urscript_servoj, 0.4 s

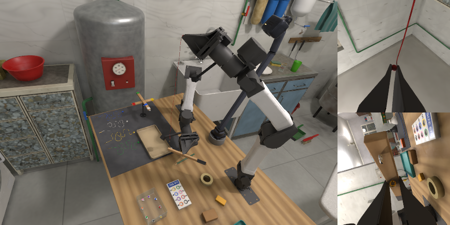R joints 57 12 147 -60 72 -91, 304 96 117, 26 96 -14, -7 -13 -99, 17. L joints 38 -3 54 7 76 3, 340 30 654, 51 -70 51, 77 63 9, 8. Camera 665 566 854, -37 -68 -64, -91 41 8
servoj([0.9983, 0.2044, 2.5684, -1.0501, 1.2639, -1.5796]) # right
rq_move(198) # right
servoj([0.6559, -0.0514, 0.9470, 0.1256, 1.3243, 0.0455]) # left
rq_move(227) # left

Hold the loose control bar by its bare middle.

rq_move(232) # right
rq_move(238) # left
